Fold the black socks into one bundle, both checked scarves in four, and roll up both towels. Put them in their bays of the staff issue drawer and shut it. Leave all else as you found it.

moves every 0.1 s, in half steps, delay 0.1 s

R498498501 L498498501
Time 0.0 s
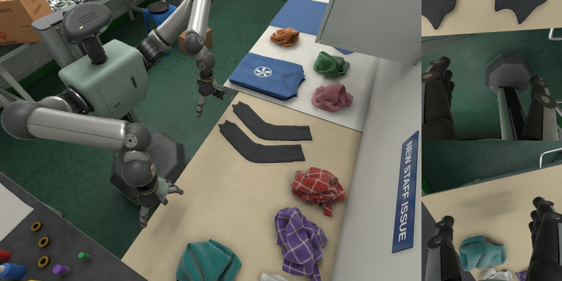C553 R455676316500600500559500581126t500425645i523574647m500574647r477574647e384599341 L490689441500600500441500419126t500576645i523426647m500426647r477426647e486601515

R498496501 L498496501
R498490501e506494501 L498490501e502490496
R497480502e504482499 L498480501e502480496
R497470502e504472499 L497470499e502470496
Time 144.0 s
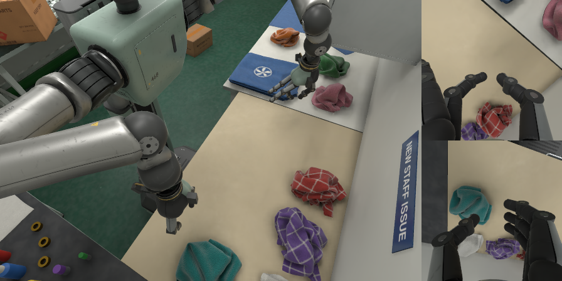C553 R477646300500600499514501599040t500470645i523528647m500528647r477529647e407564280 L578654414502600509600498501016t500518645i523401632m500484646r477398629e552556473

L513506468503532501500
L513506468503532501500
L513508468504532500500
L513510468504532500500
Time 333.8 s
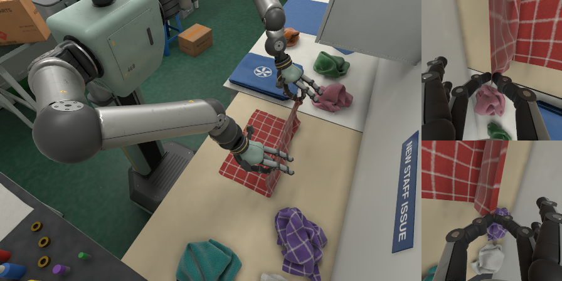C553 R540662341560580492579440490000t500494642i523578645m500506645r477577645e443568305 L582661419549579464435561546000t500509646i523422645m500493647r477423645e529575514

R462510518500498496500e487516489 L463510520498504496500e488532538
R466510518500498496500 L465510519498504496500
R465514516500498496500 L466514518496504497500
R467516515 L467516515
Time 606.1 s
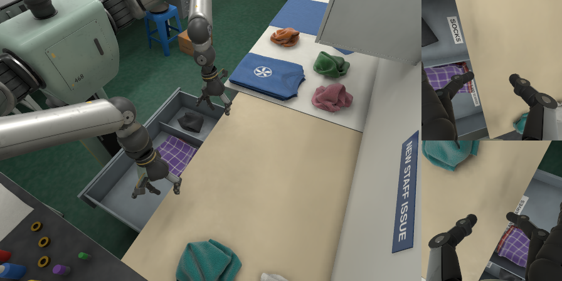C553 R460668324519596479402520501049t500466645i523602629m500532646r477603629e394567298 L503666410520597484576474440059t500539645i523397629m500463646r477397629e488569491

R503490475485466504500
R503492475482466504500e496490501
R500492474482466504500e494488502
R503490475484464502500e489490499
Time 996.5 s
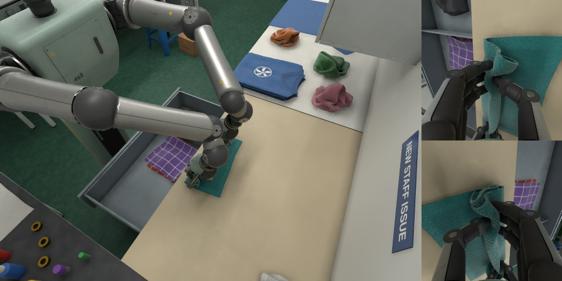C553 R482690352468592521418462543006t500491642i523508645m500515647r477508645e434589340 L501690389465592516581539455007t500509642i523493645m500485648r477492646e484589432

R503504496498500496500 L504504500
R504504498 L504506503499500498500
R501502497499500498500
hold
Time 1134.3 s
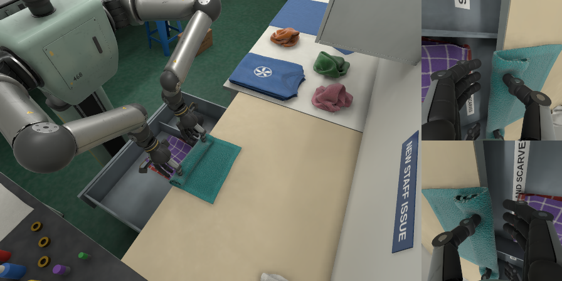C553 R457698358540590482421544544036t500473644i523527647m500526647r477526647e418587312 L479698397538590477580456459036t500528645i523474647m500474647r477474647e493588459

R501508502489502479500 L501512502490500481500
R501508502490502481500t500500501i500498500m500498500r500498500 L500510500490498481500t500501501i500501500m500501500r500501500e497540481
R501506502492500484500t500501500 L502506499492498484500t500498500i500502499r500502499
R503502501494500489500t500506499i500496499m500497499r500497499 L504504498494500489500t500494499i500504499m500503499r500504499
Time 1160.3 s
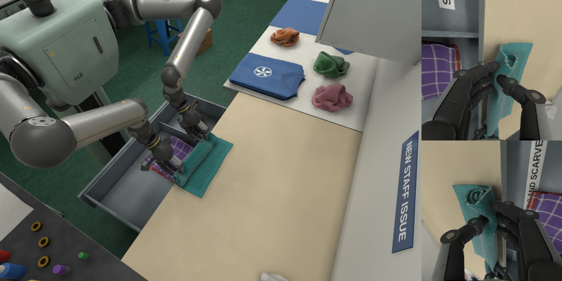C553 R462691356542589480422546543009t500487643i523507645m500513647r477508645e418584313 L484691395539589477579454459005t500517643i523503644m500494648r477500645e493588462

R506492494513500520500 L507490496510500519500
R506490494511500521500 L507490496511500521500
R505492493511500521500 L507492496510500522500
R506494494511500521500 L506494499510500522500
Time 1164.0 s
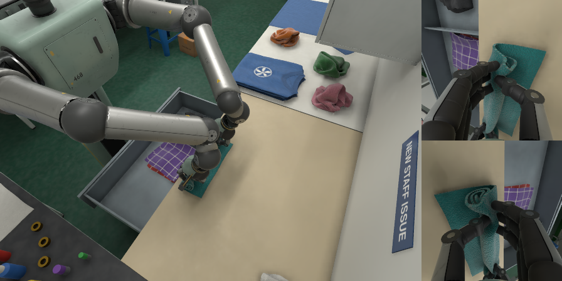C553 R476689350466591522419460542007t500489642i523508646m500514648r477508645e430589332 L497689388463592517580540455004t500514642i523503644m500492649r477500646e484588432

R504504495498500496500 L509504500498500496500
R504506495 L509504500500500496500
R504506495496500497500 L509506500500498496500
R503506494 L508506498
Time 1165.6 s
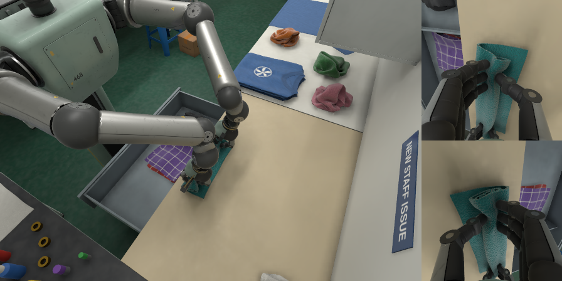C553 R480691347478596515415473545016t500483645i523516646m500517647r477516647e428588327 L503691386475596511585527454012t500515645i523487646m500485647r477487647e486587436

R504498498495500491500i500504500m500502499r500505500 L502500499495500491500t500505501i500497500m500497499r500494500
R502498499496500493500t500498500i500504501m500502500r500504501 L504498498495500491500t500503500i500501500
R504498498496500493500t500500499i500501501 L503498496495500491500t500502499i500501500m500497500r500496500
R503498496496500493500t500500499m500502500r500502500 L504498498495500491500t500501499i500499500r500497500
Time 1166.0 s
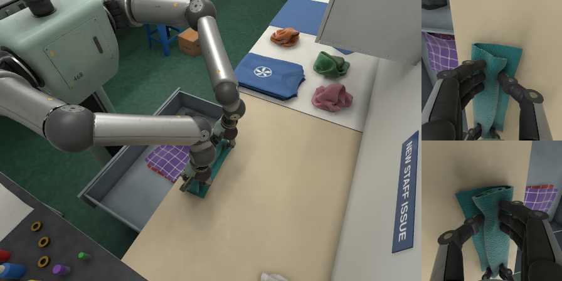C553 R481691346483598512413479545022t500479645i523521647m500519646r477521647e426587324 L504691385482598507586519453019t500519646i523483647m500482645r477480646e488586441

R501498497496500493500i500499500 L502498499496500493500t500501499m500498500r500497500
R502500499496500493500t500499500i500499499m500502500r500501499 L502498499496500493500t500502500i500498500m500498501
R504500498497500495500 L504498498497500495500t500502500m500498501
R504498498497502495500t500498500i500500499m500502500r500501500 L504500498497500495500t500503500i500498500m500498501r500498500
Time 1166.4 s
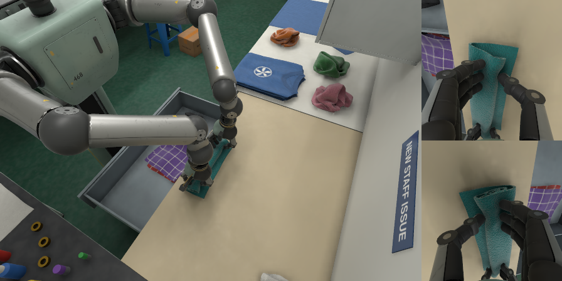C553 R482691346488599510413485546024t500479645i523521647m500521646r477523647e425586322 L505691384487599504587514453023t500520645i523481647m500479646r477477646e489585444

R504498498497502495500m500501500 L504500498497500495500m500498500r500499500
R503500496497500495500t500498500i500501499m500502500 L504498498496500493500t500502500i500498500m500498500
R503500496496500493500i500501500 L505498497496500493500t500502500r500501500
R504498498495500491500t500498500i500502500 L504498498496500493500t500502500i500498500m500499500r500501500
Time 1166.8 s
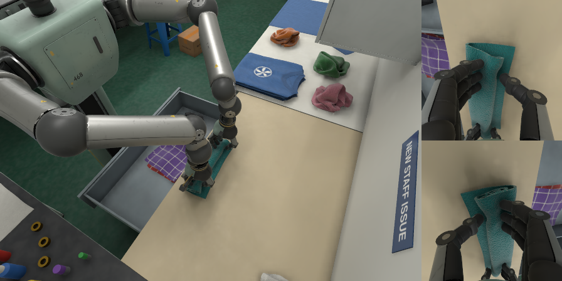C553 R484691345491599508412489547028t500477645i523522646m500523646r477524647e424586321 L506691384491600502587509452028t500522645i523478647m500477647r477475647e489585445

R505498497495500491500 L504498498495500491500
R505498497495500491500t500498500i500501500m500502501 L504498498495500491500t500502500i500498499m500499500
R504498498495500491500i500501500 L504498498496498493500i500499500
R505498497495500491500t500498500i500501500r500501500 L504500498496498493500t500502500i500499500m500499500
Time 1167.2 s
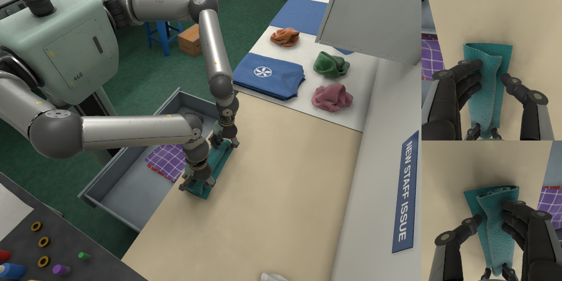C553 R485691344498600505412496547031t500476645i523524646m500524647r477524647e423585319 L507690383497600499588502452031t500524645i523476647m500475647r477475647e490584448

R505498497495500491500i500501500m500501500 L505500497496500493500
R504498495495500491500t500498500i500501500m500502500r500502500 L505498497496500493500t500502500i500499500m500499500r500499500
R504500495496500493500i500501500 L504498498496500493500
R505500497495500491500 L504500498496500493500
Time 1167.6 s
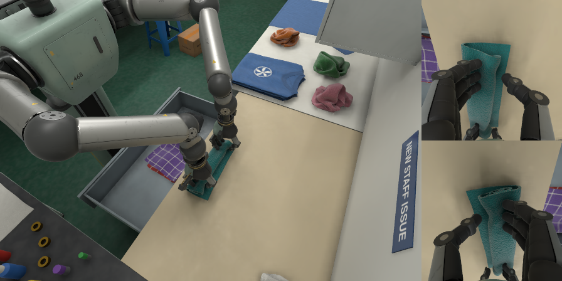C553 R486690343504600501412503547034t500474645i523526647m500526647r477526647e421584317 L509690382501600496588497453034t500526645i523475647m500474647r477475647e490584449

R505500497493500488500 L505500497494500489500r500501500
R505498497492500484500 L504500498492500484500i500499500r500501500
R504500495491502482500r500499499 L504500498491500480500
R504500495491502482500m500500499 L504500498492500481500
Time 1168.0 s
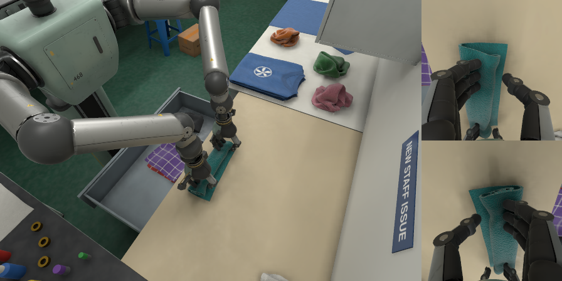C553 R488690343513599496413513547036t500473645i523526647m500526647r477527647e420584315 L510690381511599491587487453035t500527645i523474647m500474647r477474647e491583452

R504502498494500489500 L502502499494500489500
Rr500499500 L503502501
Ri500499500
Rr500499500
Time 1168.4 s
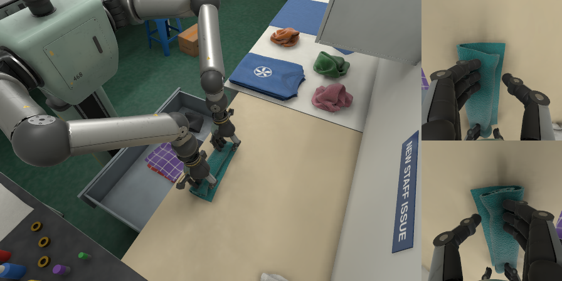C553 R489690342519598493414520547035t500473645i523526647m500526646r477526646e419584314 L511690381517598488586479454035t500527645i523474647m500474647r477474647e492583455

Rm500500501r500498500 Li500500499m500501500
hold
Ri500499500
Rr500499501
hold
Ri500499500 Li500500501
R497498499 L500498500501500502500
R499492498501500502500 L500492500502500504500
R499488498503500505500 L500488500504500503500r500502500
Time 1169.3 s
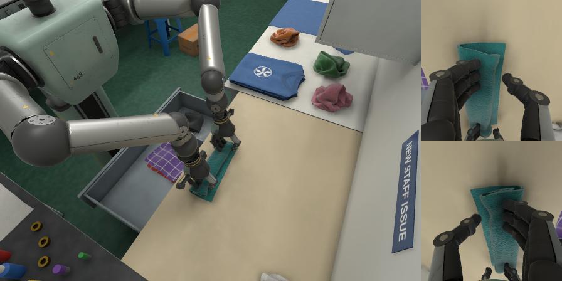C553 R489690342519598493414520547035t500473645i523526646m500526647r477526647e419583314 L511690381516598488587480454035t500527645i523474646m500474647r477474647e492583454

R498486501503500505500i500498500m500499500 L500486500505500504500m500501500
R498484501503500505500i500499500r500499499 L500484500503500505500
R498484501503500505500 L498482501503500505500
R498484501503500505500i500501500 L498482501503500505500r500499500
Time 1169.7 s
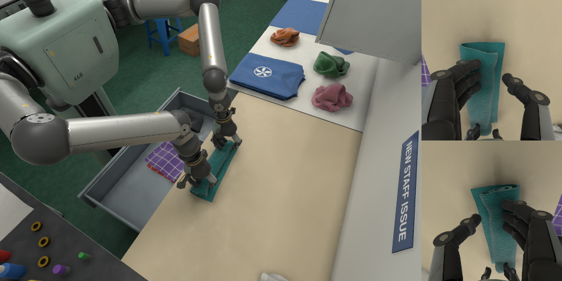C553 R489688342515599495413516547034t500473645i523525646m500525647r477525647e419582314 L511687381513599490587484454034t500527645i523474647m500475647r477475647e491581453

R498484501503500505500r500501500 L498484501503500505500
R498484501503500505500 L497484499503500505500
R498484501503500505500i500499500 L497484499502500504500i500501500
R493488504503498505500i500499500 L493488504502500504500
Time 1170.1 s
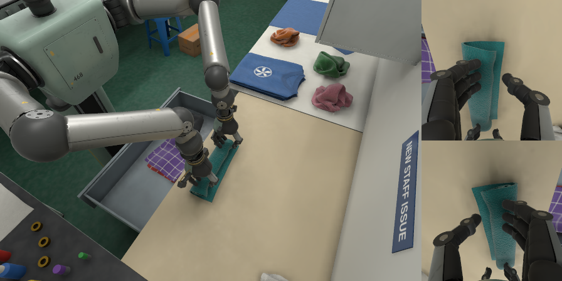C553 R489684342511599497413511548034t500473645i523525646m500525647r477525646e419581315 L511684381509599493588489453034t500527645i523474647m500475646r477475647e491580452

R486492508503498505500 L484492508503500505500
R479494511502500504500 L477494512503500505500
R477496512502500504500 L477496512503500505500t500499500i500501500r500501500
R477496512503500505500t500501500r500499500 L477496512503500505500
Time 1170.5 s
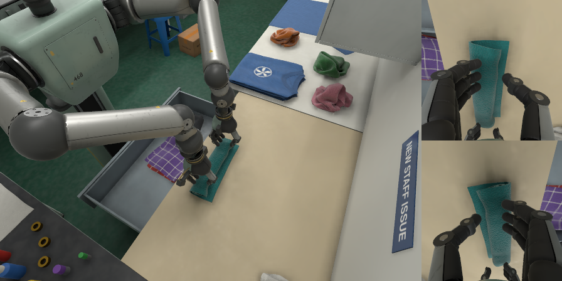C553 R487683343508600499412507547034t500473645i523525646m500525647r477525646e419580315 L508682382505600494588493453034t500527645i523475647m500475646r477475647e491579453

R478496510503500505500 L477496512503500505500
R478496510503500505500e503494505 L477496512503500505500
R479496511503500505500r500501500 L476496510503500505500m500501500e498494496
R479496511503500505500m500499500r500499500 L474496511503500505500
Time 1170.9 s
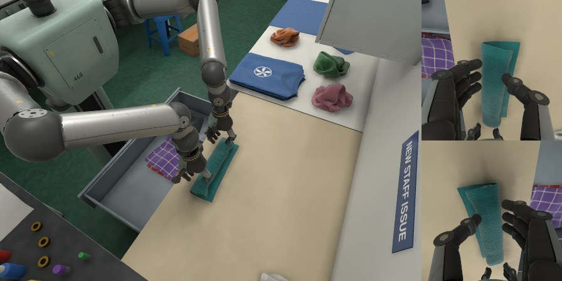C553 R482682346504600501412503547034t500474645i523525646m500525647r477524646e418579314 L504682385501600496588497453034t500526645i523476647m500475646r477475647e491579454

R477498512504500507500 L477496512503500505500
R481498508r500499500 L482498509503500505500
hold
hold
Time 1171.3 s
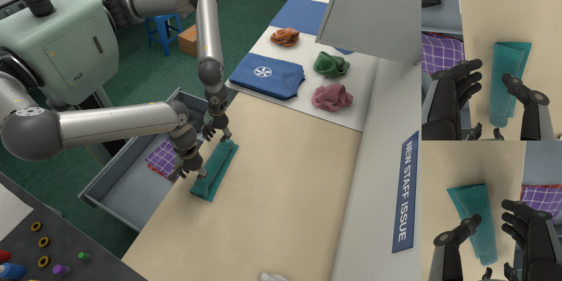C553 R478682348500600503412498547033t500474645i523525646m500524647r477524646e418578314 L499681387497600499588502453033t500526645i523476647m500476646r477475647e491577455

R498500501
R500504500 L500504500
R502510499 L502510499
R504512498 L502512499
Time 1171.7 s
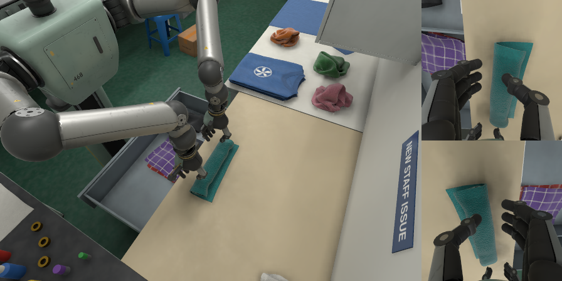C553 R478682348500600503412498547033t500474645i523525646m500524647r477524646e418578314 L499682387497600499588502453033t500526645i523476647m500476646r477475647e491578455

R504512498 L502512499
R504512498500500500500 L502512499
R504512498 L502512499
R504512498 L502512499
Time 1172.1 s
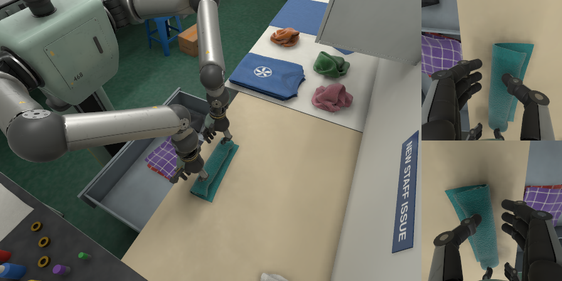C553 R479685347500600504412498547033t500474645i523525646m500524647r477524646e419580314 L500685387497600499588502453033t500526645i523476647m500476646r477475647e491580454

R501512497 L502512499
R499510498 L499510498
R500508500 L497508499
R498506501 L498506501
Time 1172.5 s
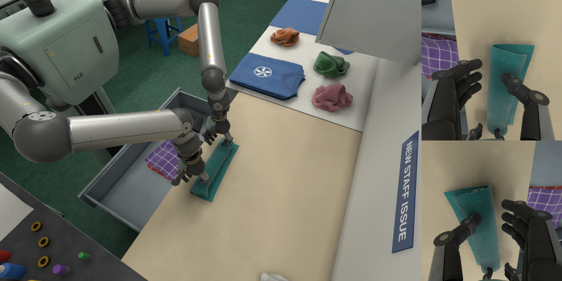C553 R480688347500600504412498547033t500474645i523525646m500524647r477524646e419582315 L501688386497600499588502453033t500526645i523476647m500476646r477475647e491581453

R498506501 L498506501
R498508501 L498506501
R500508500 L498508501
R499506498 L498508501
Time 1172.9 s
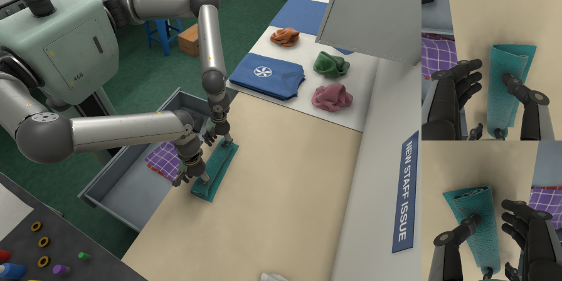C553 R480690347500600504412498547033t500474645i523525646m500524647r477524646e420583315 L501690386497600499588502453033t500526645i523476647m500476646r477475647e491583452

R497508499 L498506501
R497508499 L498506501
R498508501 L498508501t500499499
R498508501 L498510501
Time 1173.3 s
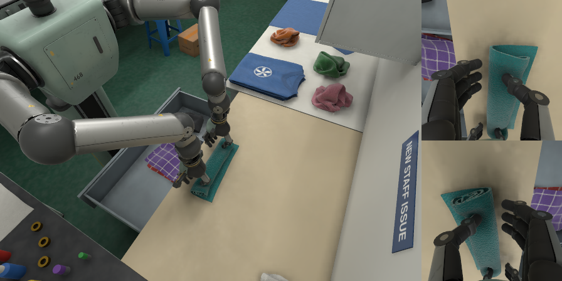C553 R480692347500600504412498547032t500474645i523525646m500524647r477524646e420584315 L501691386497600499588502453033t500526645i523476647m500476646r477475647e491584452

R497508499 L498510501
R497510499 L499510503
R497510499 L497510504
R490508503 L492508506t500500501
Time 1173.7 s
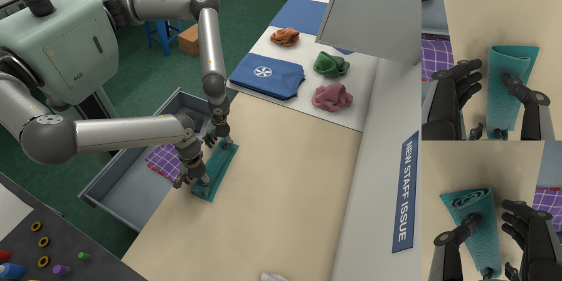C553 R481693347500600503412499547032t500475644i523525646m500524647r477524646e420585316 L501693386497600498588501453032t500525644i523476647m500476646r477475647e491585452

R485506506t500499501 L485506510
R480506509 L481506510
R478506510 L479506511
R478506510 L478506514t500497500
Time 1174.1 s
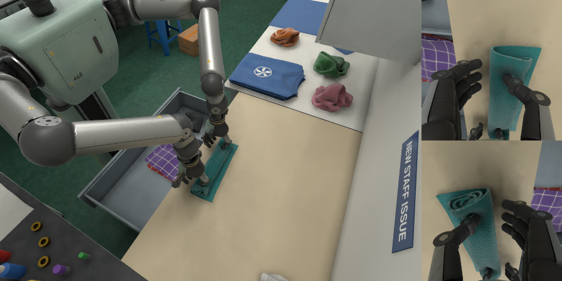C553 R479693348501600503412499547034t500472645i523525646m500524647r477524646e420585315 L499693387498600498588501453034t500528645i523476647m500476646r477475647e491585453

R478506510t500503500 L478508514
R476506510t500504500 L480508513t500496500
R476506510t500505499 L480506513t500495500
R478506510t500506499 L480506513
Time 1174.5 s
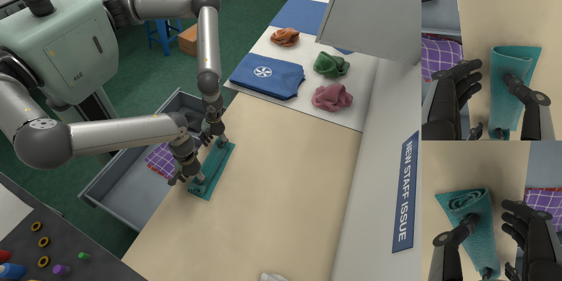C553 R475693349501600503412500547035t500471646i523525646m500524647r477524646e418585313 L496693388498600498588500453035t500528645i523476647m500476646r477475647e492585455

R479506511 L480508513t500494499
R477506512t500506499 L478508514t500494499
R476506510t500506499 L478508514t500494499
R476506510t500506499 L480508513t500494499
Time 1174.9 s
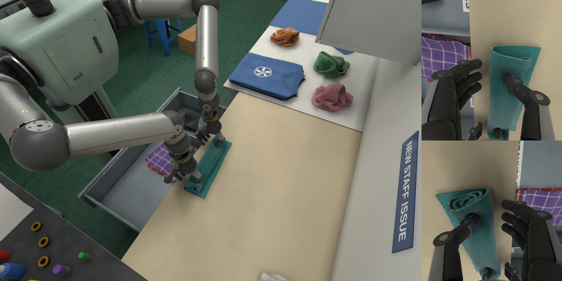C553 R472693351501600503412499547034t500473645i523525646m500524647r477524646e417585312 L493693390498600498588500453034t500527645i523476647m500476646r477475647e492584457

R478506510 L480508513
R479506511 L478506514
R479504511t500505500 L478506514
R476504510 L480508513
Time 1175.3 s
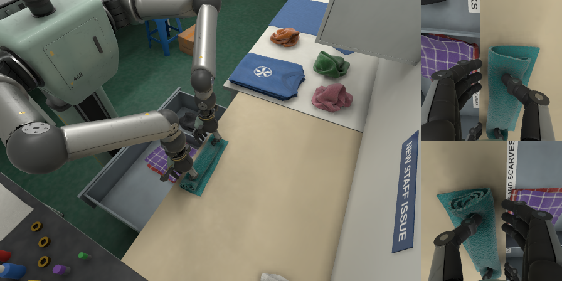C553 R468693353501600503412499547032t500475645i523525646m500524647r477524646e416585311 L489693392498600498588501453032t500525645i523476647m500476646r477475647e492585459

R478506510 L480508513e500498500
R478506510 L480506513t500496500e499498498
R478504510e500500500 L480506513
R477506512t500503499e500496500 L480506513
